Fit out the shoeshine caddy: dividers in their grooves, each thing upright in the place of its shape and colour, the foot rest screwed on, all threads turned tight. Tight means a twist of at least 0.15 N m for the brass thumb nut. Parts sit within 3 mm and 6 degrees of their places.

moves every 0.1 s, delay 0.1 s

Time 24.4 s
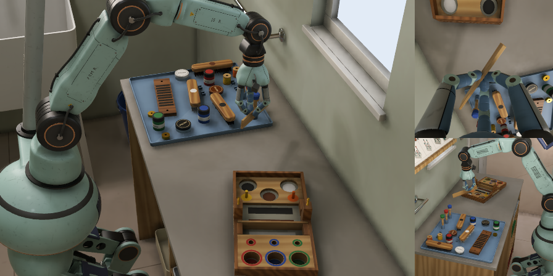C538 R531755617500599484414509550003t500488646i506505644m494505644e449670606

R502505463497518497500
R502504463496518496500
R503505463496518496500
R503505463496518496500
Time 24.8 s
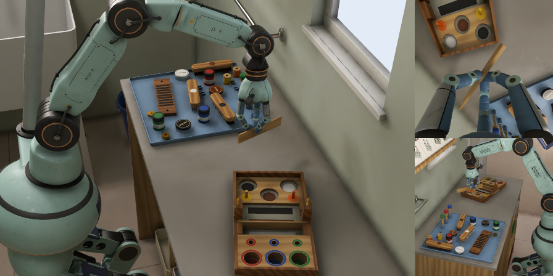C538 R533757600500598479432515572003t500488646i506505644m494505644e450670602

R503505462496518496500
R503505461496517495500
R502505459496517495500
R503506458496518495500
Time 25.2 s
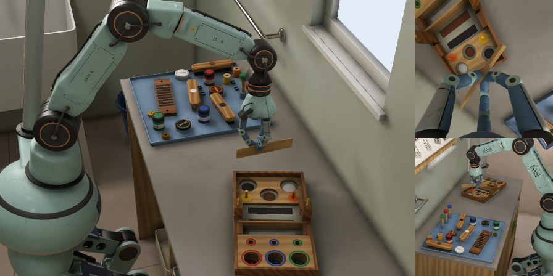C538 R534759583500597474455523586003t500488646i506505644m494505644e451670598

R503509456496518495500
R503514455496517495500
R503518456495516495500
R503525463495515495500
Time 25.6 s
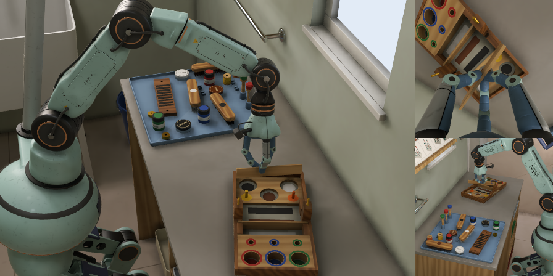C538 R535763564500595469481530593003t500488646i506505644m494505644e454672593

R502529474496512495500
R501525487497507497500
R500517496498503499500
R500508500499501499500
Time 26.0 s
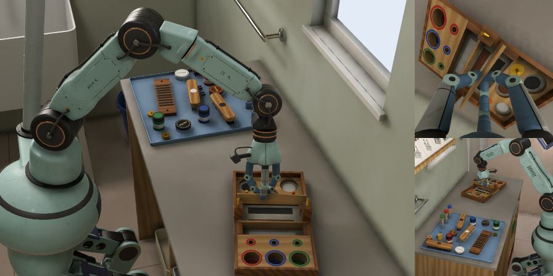C538 R536775552499593464500536593003t500488646i506505644m494505644e460677589

hold
R499500500
hold
R500500500
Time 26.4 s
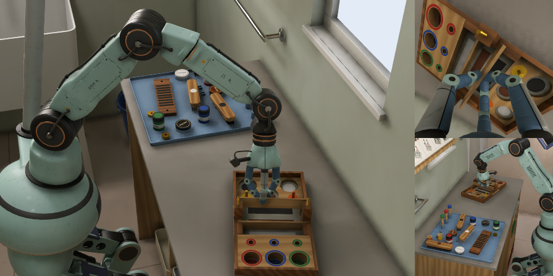C538 R536777551500593463501537593003t500488646i506505644m494505644e460677589

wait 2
R500501500
R501502499
R501504498500500501500
R501504498
